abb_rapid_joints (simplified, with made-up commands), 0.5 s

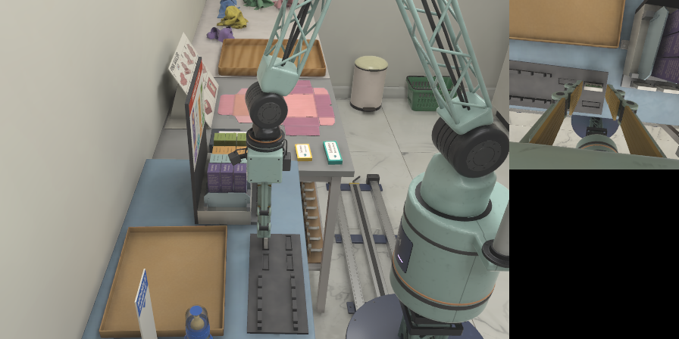R joints -9 25 135 -1 19 -169, 540 80 77, 0 0 -100, -2 -100 0, 56. Torso joints 63. Camera 556 1067 914, 1 -83 -56, -100 -1 0
MoveAbsJ [-9.0,25.3,135.4,-0.6,19.5,-169.3], v10, fine, tool0;
g_MoveTo 56.0;
Set_torso [62.9];

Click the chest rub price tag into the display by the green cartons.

MoveAbsJ [-9.2,26.8,136.1,-0.5,17.1,-169.6], v40, fine, tool0;
